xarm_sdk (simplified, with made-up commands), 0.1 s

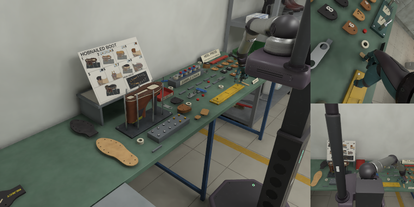R 456 -499 29, 3 34 -94, -9 -93 -34, 49, tips 15 3 125, 15 90 126, 6 44 74, -10 40 66, -22 39 59. Base. Camera -313 1218 846, 60 -63 -49, -73 -69 0
arm.set_servo_cartesian([455.6, -498.7, 29.4, -159.9, 0.0, -5.8])
arm.set_gripper_position(434)
arm.move_thumb(14.9, 2.6, 124.5)
arm.move_index(15.0, 89.7, 125.5)
arm.move_middle(5.8, 43.6, 74.1)
arm.move_ring(-10.1, 40.5, 65.8)
arm.move_little(-21.7, 38.6, 59.4)
base.move(0.0, 0.0, 0.0)

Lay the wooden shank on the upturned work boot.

arm.set_servo_cartesian([454.3, -503.5, 45.1, -160.6, 0.0, -5.8])
arm.set_gripper_position(417)
arm.move_thumb(14.9, 4.6, 123.5)
arm.move_index(15.0, 87.7, 121.5)
arm.move_middle(5.7, 43.6, 74.2)
arm.move_ring(-10.2, 40.6, 65.8)
arm.move_little(-21.5, 38.6, 59.2)
base.move(-0.1, 0.1, 0.0)
